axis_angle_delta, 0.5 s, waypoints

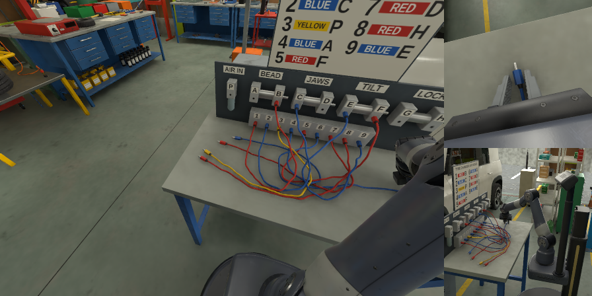R 479 -366 18, 5 -57 -82, -100 -9 1, 27. Base. Camera 17 176 531, 66 20 -73, 29 -96 0

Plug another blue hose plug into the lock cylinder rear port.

position: 0.0 0.0 0.0; rotation: -0.13 -0.22 0.97 0.6; gripper: 0.0
base: 0.0 0.0 0.0
